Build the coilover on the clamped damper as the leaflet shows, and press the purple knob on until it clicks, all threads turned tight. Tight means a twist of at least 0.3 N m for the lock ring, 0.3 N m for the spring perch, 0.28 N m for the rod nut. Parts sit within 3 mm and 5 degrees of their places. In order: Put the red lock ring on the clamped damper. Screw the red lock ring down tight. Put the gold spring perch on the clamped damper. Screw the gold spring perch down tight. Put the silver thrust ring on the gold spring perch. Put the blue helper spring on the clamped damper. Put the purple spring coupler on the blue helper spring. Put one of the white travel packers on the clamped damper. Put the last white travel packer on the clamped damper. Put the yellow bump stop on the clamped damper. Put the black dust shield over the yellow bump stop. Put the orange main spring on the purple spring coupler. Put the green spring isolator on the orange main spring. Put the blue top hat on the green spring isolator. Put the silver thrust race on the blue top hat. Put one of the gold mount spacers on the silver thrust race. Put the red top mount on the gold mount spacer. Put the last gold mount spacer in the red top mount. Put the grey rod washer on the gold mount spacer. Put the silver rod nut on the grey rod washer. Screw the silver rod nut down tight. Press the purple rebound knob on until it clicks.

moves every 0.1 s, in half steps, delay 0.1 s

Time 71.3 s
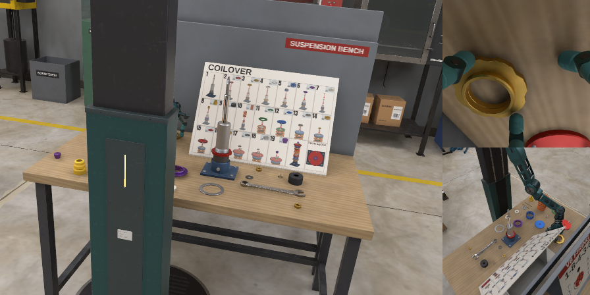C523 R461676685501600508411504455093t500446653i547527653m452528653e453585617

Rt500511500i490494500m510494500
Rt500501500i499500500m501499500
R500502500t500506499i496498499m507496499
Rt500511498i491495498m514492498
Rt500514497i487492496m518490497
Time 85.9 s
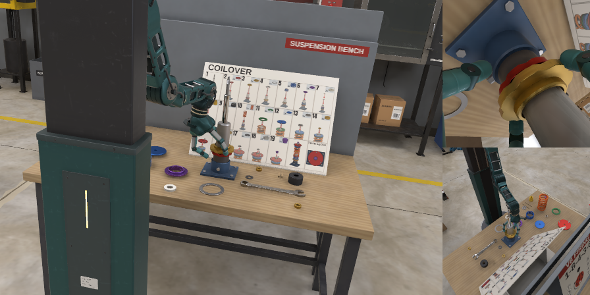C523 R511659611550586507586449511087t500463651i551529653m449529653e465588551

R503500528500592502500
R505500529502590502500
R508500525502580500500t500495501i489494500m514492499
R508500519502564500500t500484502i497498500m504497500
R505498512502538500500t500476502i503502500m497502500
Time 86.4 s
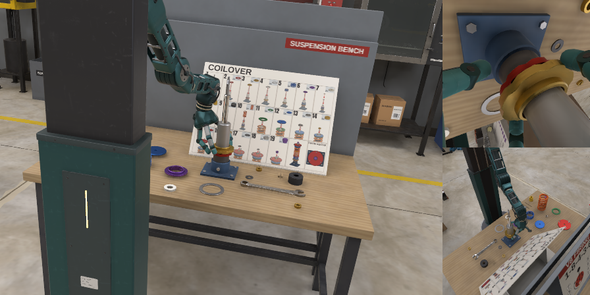C523 R512659616539586469569450447089t500460651i551530653m449529653e472578568

Rt500478501i504502500m495503500
Ri504502500m495503500
Rt500495499
R504500498500502500500
hold
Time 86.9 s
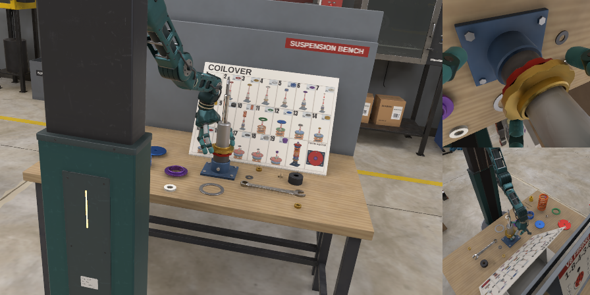C523 R512659617536587465562450440112t500436653i556532653m444532653e475575572

R502500500500494500500
R498500498500478498500
R493500489500456498500
R490500479500426500500
R488500473500406500500
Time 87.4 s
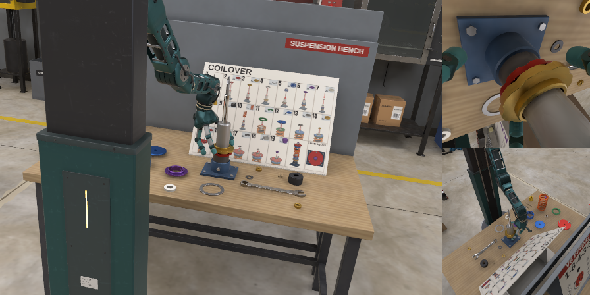C523 R512659615543587474574450455113t500436652i556532652m444532653e473578568

R493500471500398500500
R499500470500398500500
R505502470498398500500
R511502473498398498500
R514500477500398500500
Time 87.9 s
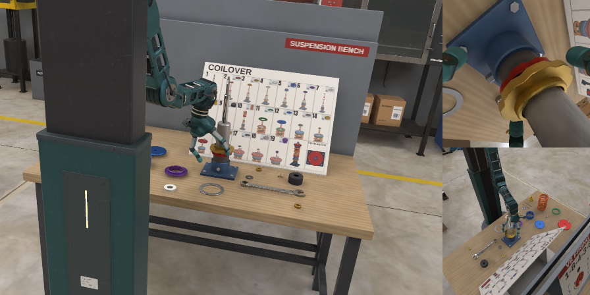C523 R511659609546587520580450533113t500436652i556532652m444532653e465589549

R518500480500398500500
R522500484500398500500
R525502488500398498500
R529500493500398498500
R528500497498398498500
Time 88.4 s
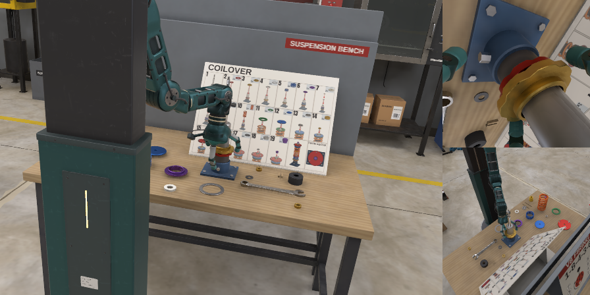C523 R516659605511586550520449584113t500436652i556532652m444532653e468590543

R528500505498398500500
R525500508498398500500
R525498512500398498500
R521498516500404498500t500507500i496498500m503498500
R515500515500420498500t500513500i491495500m508495500
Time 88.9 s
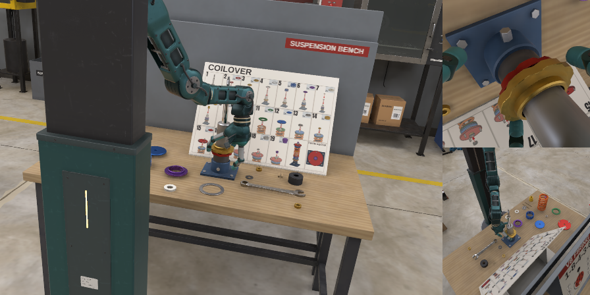C523 R522659607467586539444449565113t500436652i556532652m444532653e483582552

R509500513498442498500t500513500i490494500m510494500
R503500506498472500500t500507500i501500500m510494500
Rt500503500m498501500
Rt500502500
Rt500503500
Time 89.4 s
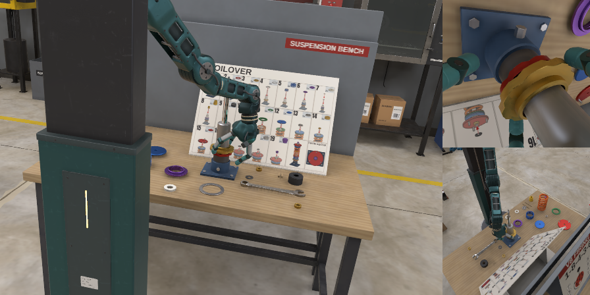C523 R524659609456586524425450543099t500449652i555532652m448530653e491573561

Rt500508500
Rt500502500i496498500m504498500
R498500498500510500500t500501500i497499500m502499500
R497500494500524500500t500504500i493496500m506496500
R491500489500548500500i495497500m504498500
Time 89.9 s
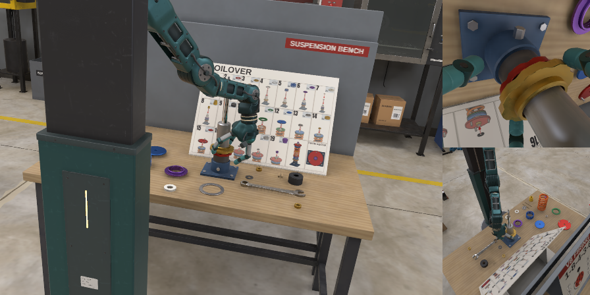C523 R523659608457587527427450547096t500454652i553531652m448530653e491574560

R485500485500572500500t500509499i489494501m510494500
R479500484502588500500t500511497i483490499m516491499
R475500488500592500500
R475500492500592500500i484491499m516491499
R474500498500592500500t500501500
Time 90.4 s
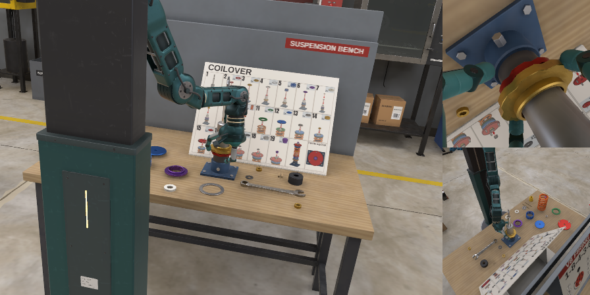C523 R519659605486587548475450583084t500467650i550529652m449530653e478586549

R474500502502592500500
R473500506502592500500
R475500510500592502500
R477500514500590502500
R478500518500590500500
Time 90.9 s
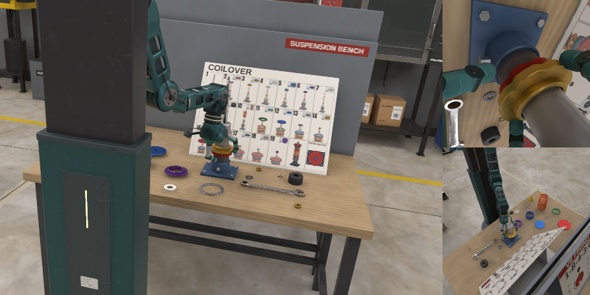C523 R514659606526587542546450574084t500467650i550529652m449530653e467591543

R482500520500592500500
R486500523500592500500
R490500525500592500500
R494500526500590500500
R498500526500590500500
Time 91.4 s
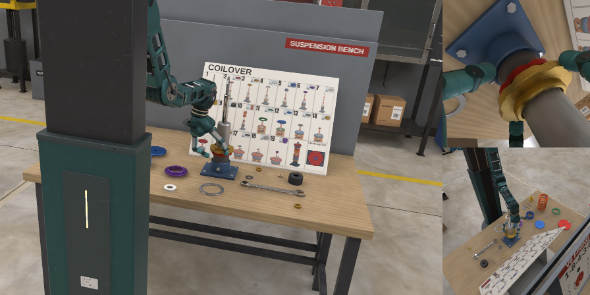C523 R511659611549587508585450514084t500467650i550529652m448530653e465589550

R502500526500592500500
R506500527500592500500
R508500523500582500500t500497501i488493500m515491499
R508500517502568500500t500485503i496498501m507496500
R505498511502544500500t500473502i503502500m499501500
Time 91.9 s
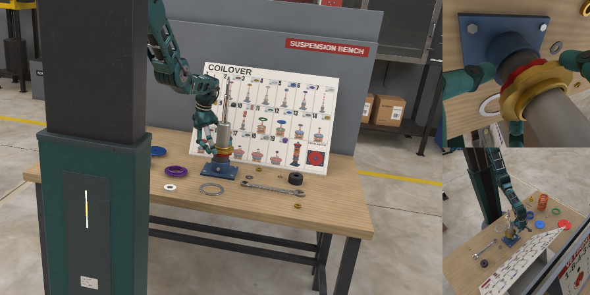C523 R512659616541586470570450449085t500466651i550529652m448530653e472578567

R501498506500518500500t500473501i505503500m496502500
Ri505503500m495503500
R502500498500500500500
Rm499501500
R502500496500490500500t500499500i500500499
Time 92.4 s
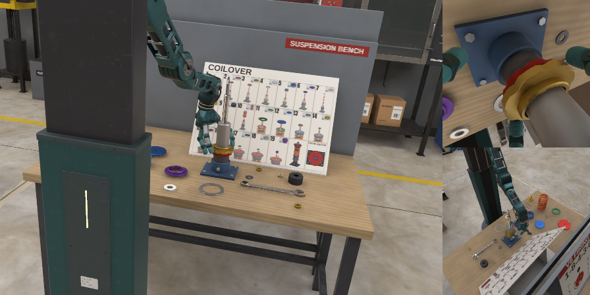C523 R512659617536587465562450440112t500436652i556532653m444532653e475574572

R499500494500474500500
R493502485500446500500
R488500479500418500500
R489500471500402500500
R495500469500398500500i500500501
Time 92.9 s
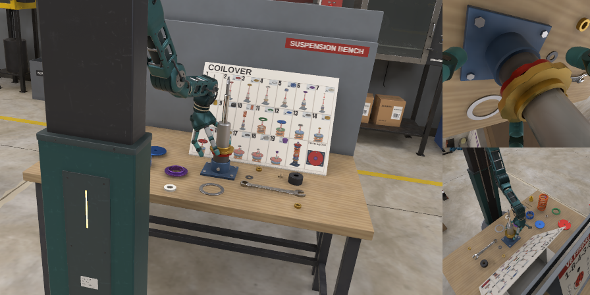C523 R511659614547587485583450474112t500436652i556532652m444532653e470582563

R501502470500398498500
R507502472500398498500
R512502475498398500500
R516500477498398500500
R520500480500398498500
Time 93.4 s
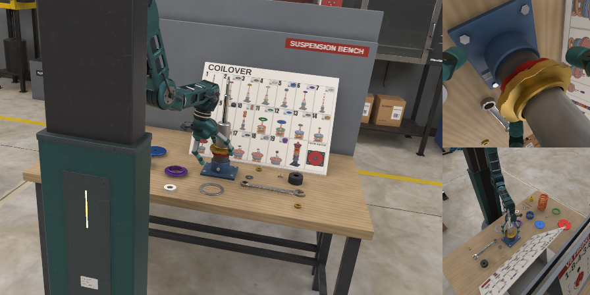C523 R512659608540587530570450552113t500436652i556532653m444532653e465590546

R522500484500398498500
R525500488498398500500
R529500495498398500500
R528500501500398500500
R528500505500398498500
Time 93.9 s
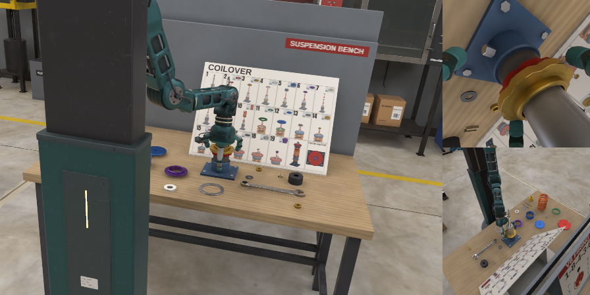C523 R518659605499586550499450586113t500436652i556532653m444532653e471589545

R525500510500398498500
R525500514498398498500
R519498516498408498500t500506500i496497500m504497500
R515498515500424500500t500512500i491495500m509495500
R507500511500452500500i491495500m510494500
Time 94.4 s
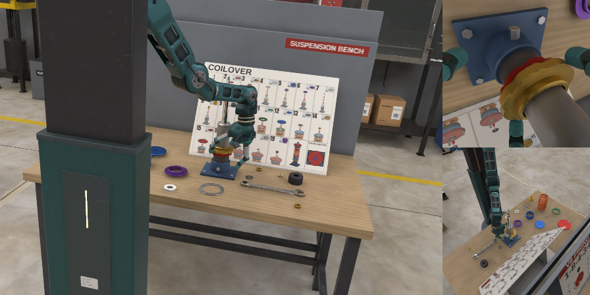C523 R523659608460586531432450553108t500439652i554531653m446531653e487578556

R504498504500480498500t500507500i501501500m510494500
Rt500504500m498501500
Rt500503500
Rt500504500
R498500498500506500500t500508500i501500500
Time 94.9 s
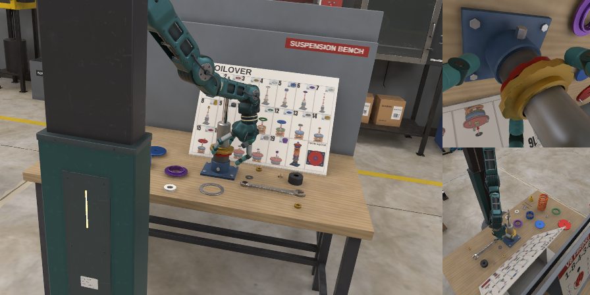C523 R524659608457587525425450542100t500450652i555532653m448530653e491574560

R496500496500520500500t500501500i498499500m503498500
R491500491500540500500t500504499i491495500m509495500
R485502485500564500500t500508498i484491499m516491499
R479502484500584502500t500512498i481489499m518490498
R477500486500592502500
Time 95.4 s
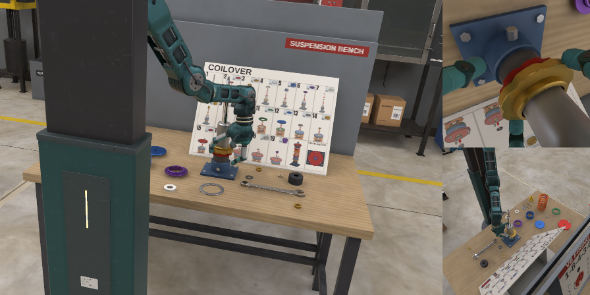C523 R522659607466587536439450562092t500456652i552530652m450529653e485580555

R475500490500592500500
R472502493500592500500t500501500
R472502497500592502500
R472500503500592502500i484491499
R473500508500590500500
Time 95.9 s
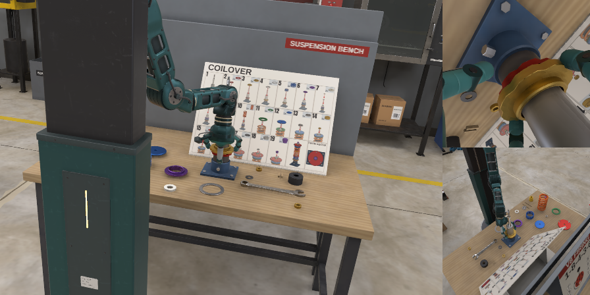C523 R517659605504587550507450586085t500465650i551529652m449529652e471589545

R475502512502590500500
R478500516502590500500
R480500518500592500500
R484500523500592500500
R488500525500590500500
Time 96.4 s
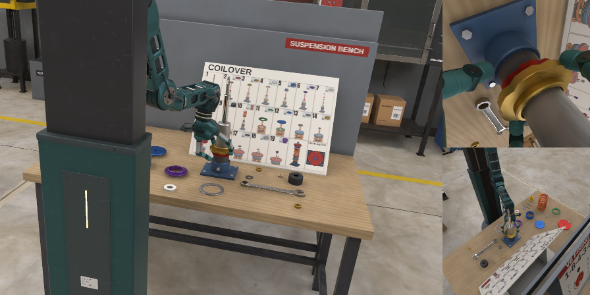C523 R512659608543586526573450546085t500465650i550529652m449529652e465590545

R491500527502590500500
R495500528502592500500
R499500528500592502500
R503500528500592502500
R508500527502586500500t500498501i485492500m517490499
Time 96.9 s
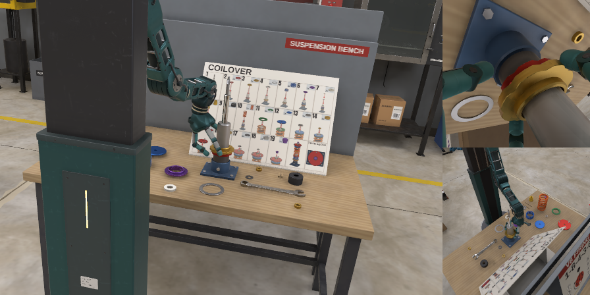C523 R511659613549586489585450482085t500465650i551529652m449529652e468584559

R508500521502572500500t500489502i492495500m510494500
R507498517502550500500t500477502i501500500m500500501
R503498510502526500500t500474501i504503500m495503500
Ri505503500m495503500
Rm495503499
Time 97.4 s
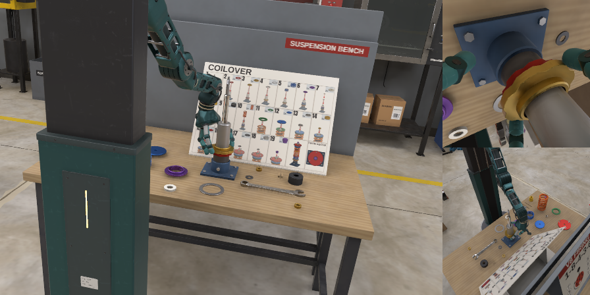C523 R512659617536587465562450440105t500441653i554531652m447531653e475574572

Ri502501500m498501500
R504500498500500500500t500499500
hold
R498500498500486500500
R495500493500468500500i499500500
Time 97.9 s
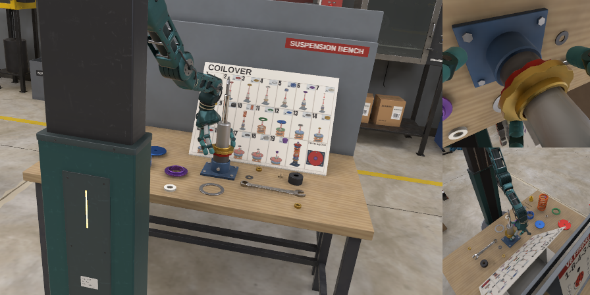C523 R513659616536587466563450440113t500436653i556532653m444533653e475574572

R489502485500442500500
R488500477500416498500
R489500471500400498500
R495500469500398500500
R503500472498398500500
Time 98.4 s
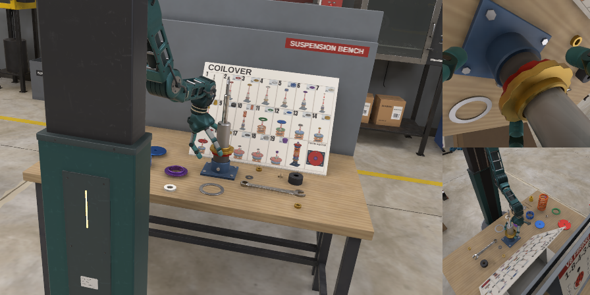C523 R511659612550587497586450493113t500436653i556532653m444532653e468585558

R509502473498398500500
R514502475498398500500
R518500478500398498500
R520500480500398498500
R522500484500398500500
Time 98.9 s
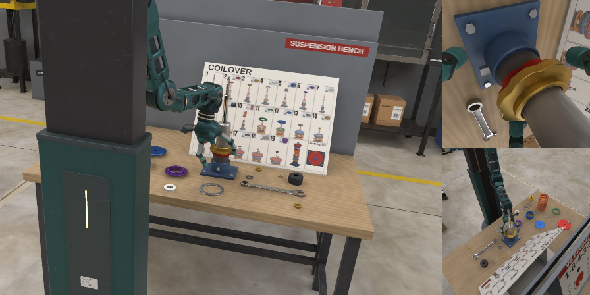C523 R513659607536586536562450560113t500436653i556532653m444532653e465591544

R527500492498398500500
R528500497498398498500
R528500501500398498500
R528500505500398500500
R525500510498398500500
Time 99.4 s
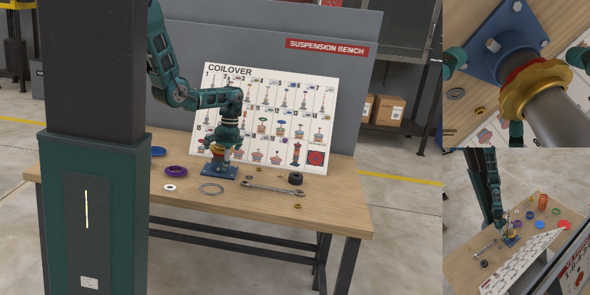C523 R519659605488586549479449584113t500436653i556532653m444532653e474588546

R523500516498400498500t500501500i499499500m501500500
R518498518500410498500t500507500i494496500m506497500
R513498515500428500500t500512500i490494500m510494500
R505500509500458500500i499500500m510494500
R504498502500484498500t500507500i501501500m499500500
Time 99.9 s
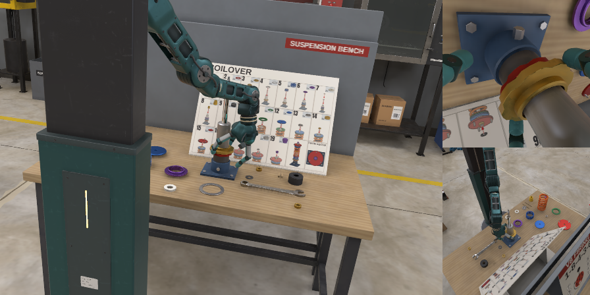C523 R523659608456586526426449545101t500444653i553531652m449530653e490575559

hold
R498500498t500503500
Rt500504500
R498500498500508500500t500509500
R496500496500522500500t500501500i496498500m504498500
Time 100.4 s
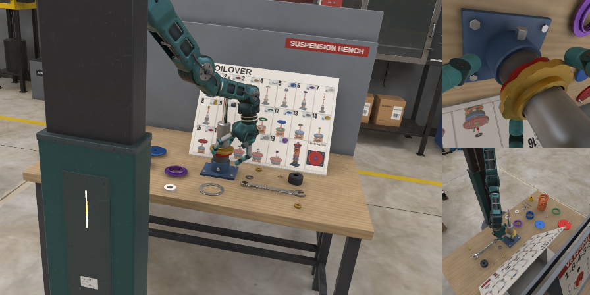C523 R524659608457587525425450543099t500451653i555531652m447531653e491574561

R491502489500542500500t500505499i488493500m511493500
R485502485500568500500t500509498i481489499m518489499
R479500484500586500500t500512498i481489499m519489498
R477500486500592500500t500508498
R475502490500592502500t500503499
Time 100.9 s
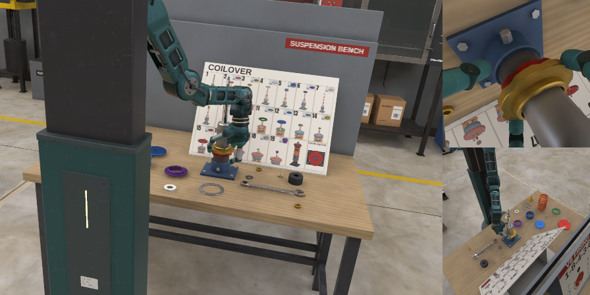C523 R521659606477587544458450576086t500464651i551529652m450529653e481583552

R474502496500590502500
R472500499500592500500
R472500503500592500500
R473500508502590502500
R475500514502590502500
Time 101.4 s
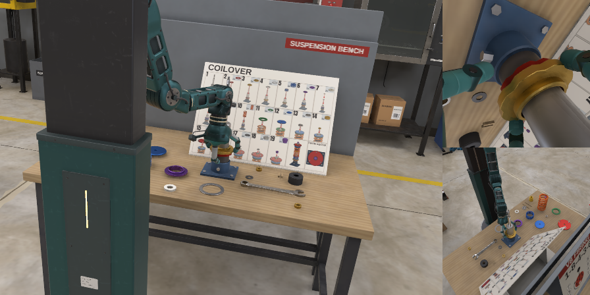C523 R515659605518587547530450581085t500465650i551529652m449529653e468590544

R478500516500592500500
R480500520500592500500
R484500523500590500500
R488500525500590500500
R491500527500592500500
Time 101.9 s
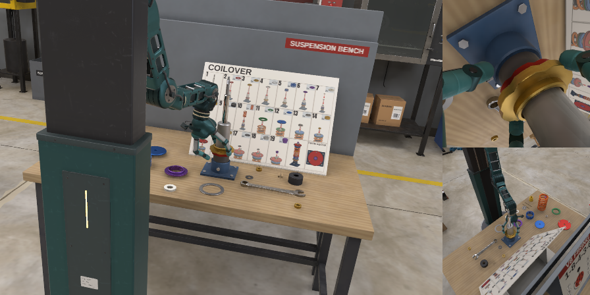C523 R511659609547587518581450532085t500465650i550529652m449529653e465590548

R495500528500592500500
R501500528502590500500
R505500529502590500500
R508500525500584500500t500498501i485491499m517490499
R508500521500570500500t500488502i492495500m509495500
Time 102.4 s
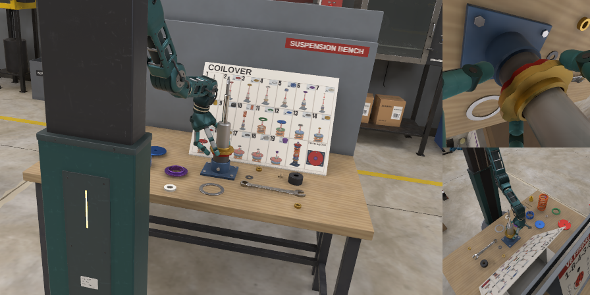C523 R512659615545586477577450461085t500465650i550529652m449529653e470582563

R507498515502550500500t500476502i501501500m499500500
R503498508502524500500t500474501i505503500m496503500
Ri505503500m495503500
Ri505503500
Ri502501500m498501500
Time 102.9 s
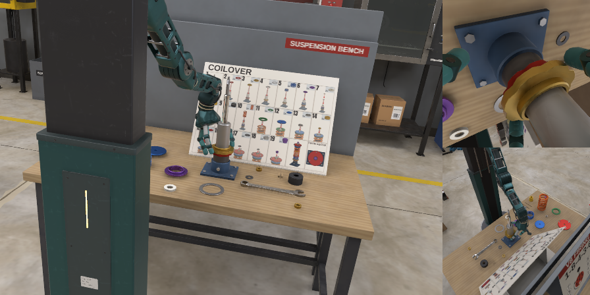C523 R512659617536587465562450440110t500437652i555532652m445532653e475574572

hold
hold
R504500500
R504500500
Ri499500500
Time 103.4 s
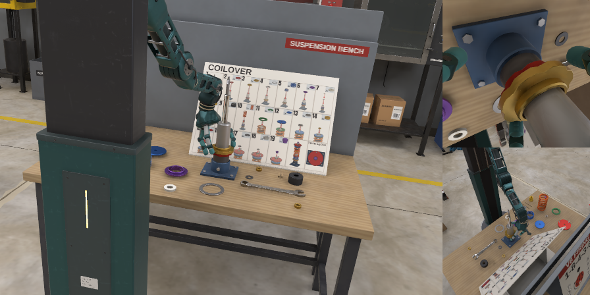C523 R513659617536587466562450440113t500436652i556533652m444532653e475574572

hold
R500500500
R498500500500498500500
R496500498500486500500
R493500491500466500500
R490502483500438500500
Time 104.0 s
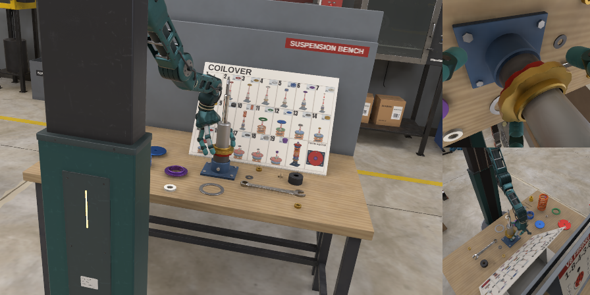C523 R513659616539587468567450444112t500436652i556532652m444532653e475575571

R488500475500414500500
R493500471500400500500
R497500470498398500500
R503502470498398498500
R509502473500398498500
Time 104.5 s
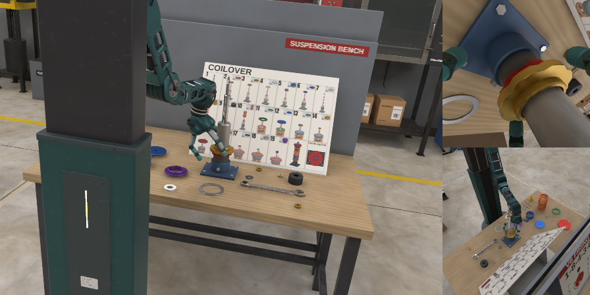C523 R511659611549587507586450511113t500436652i556532652m444532653e467587554

R514502475500398500500
R518500478498398500500
R522500482498398500500
R523500486500398500500
R525500492500398500500
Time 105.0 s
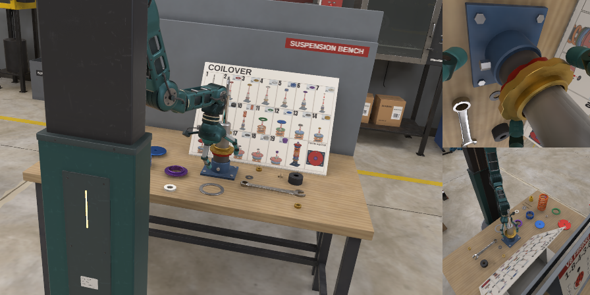C523 R515659606523587544541450576112t500436652i556532652m444532653e466590544

R526500496500398498500
R528500503500398498500
R528500507498398498500
R527500511498398498500
R525500514500398500500t500502500i498499500m501499500
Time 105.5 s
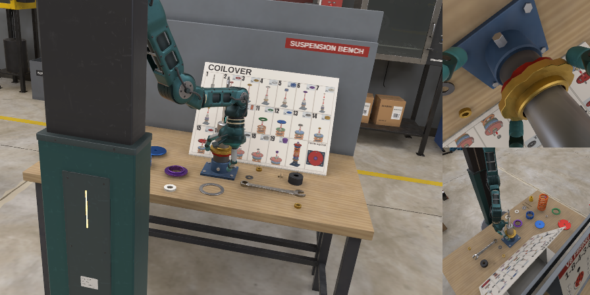C523 R521660606478586545462450578113t500436652i556532652m444532653e478585549

R519498516500414500500t500507500i493496500m506496500
R513498515500432498500t500511500i499500500m510494500
R505500509498460498500t500510500m510494500
R502498502m505497500
R498500498500498500500t500504500m498501500
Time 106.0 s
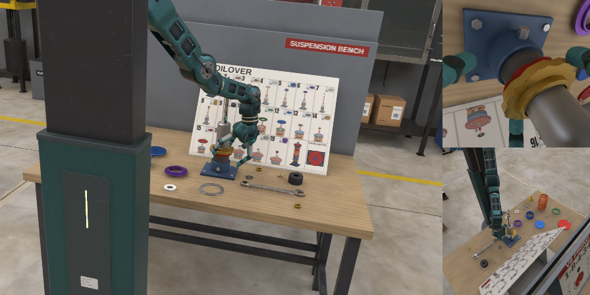C523 R524659609456587525425450542100t500447652i556532652m451528653e492572561

Rt500503500
Rt500505500
Rt500509500
Rt500501500i495497500m505497500
R498500502t500503500i489494501m511494500
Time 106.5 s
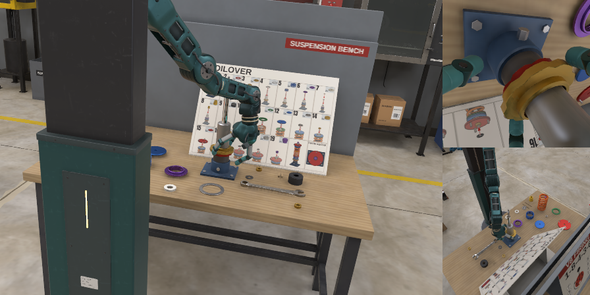C523 R524660608456586525425450542096t500455652i555532652m448530653e492573561

R496500502t500506499i484490500m517490499
Rt500509499i483490500m517490499
hold
Rt500503499
R498500500
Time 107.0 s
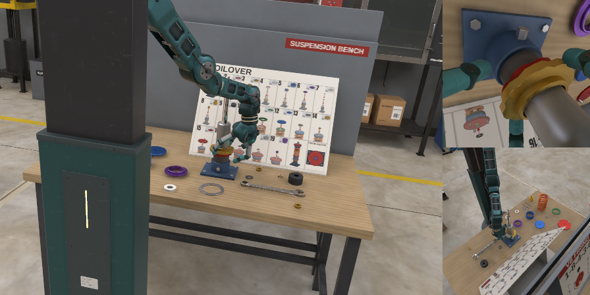C523 R524659608456586525425450542088t500463651i553531653m450529653e492573561

R498500500500502500500
R494500495500516500500t500499500
R493500491500536498500
R485500487500562500500
R479500484500582500500
R475502486500590500500
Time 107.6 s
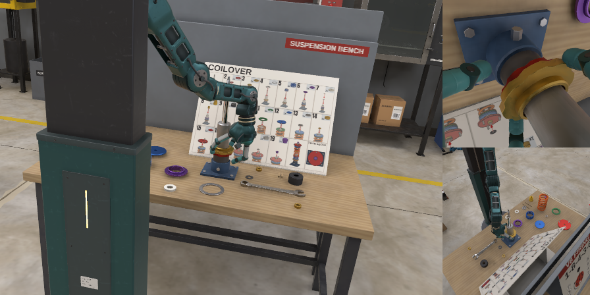C523 R523659607464587535438450560088t500462651i553530653m450529653e486579555

R473502489500592500500
R470500495500592500500
R470500499500592500500
R471502505502592500500
R471502509502592500500
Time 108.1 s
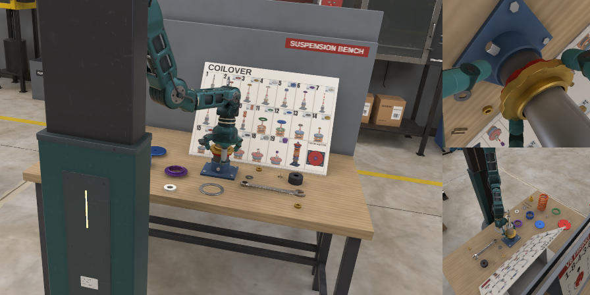C523 R518659605502587550503450587088t500462651i552530653m449529653e471589545

R473500514500592502500
R476500520500592502500
R480500522500592500500
R482500524500592500500
R487500529502592500500
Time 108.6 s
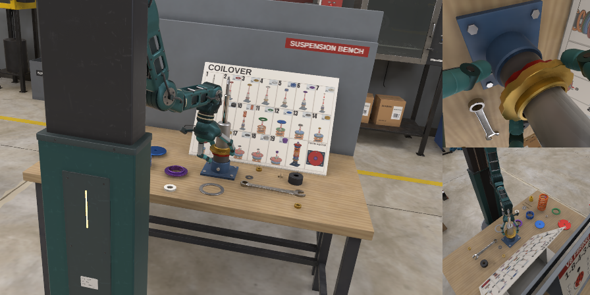C523 R512660607539587531567450554088t500462651i552530653m449529653e465590545

R491500529502590500500
R495500530500590500500
R501500530500590502500
R505500529500590500500
R510500527500586500500
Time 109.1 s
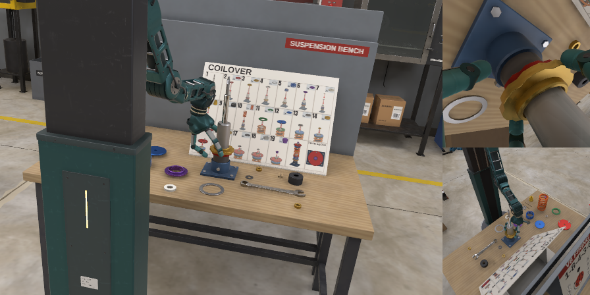C523 R511660613549586491585450485088t500462651i551530653m449530653e468585558

R510500523502574500500t500493501i491495500m512493499
R508500517502556500500t500481502i499499500m502499500
R505500509502530500500t500475502i504502500m496502500
Ri504502500m496502500
Ri504503500m496502500
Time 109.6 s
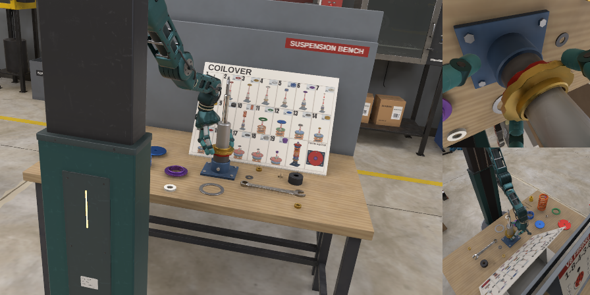C523 R512660617536587466562450440101t500446653i552530653m447531653e475574572

R500498500500500500500i502501500m498501500
hold
R502500500
hold
R500500498500496500500
